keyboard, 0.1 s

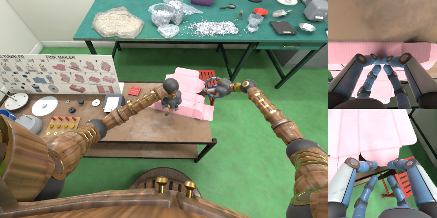R 319 815 673, -59 64 49, 77 28 57, 44, tips 0 -31 179, 31 1 179, 0 32 179, -32 0 179. L 52 810 533, 7 96 27, -86 19 -48, 14, tips 0 15 176, 14 0 176, 0 -18 178, -18 0 178. Base. Camera 856, 0 85 52, 100 0 0

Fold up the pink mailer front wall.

R> a12 r2 w2 x1 L> z4 ring 1 0 0
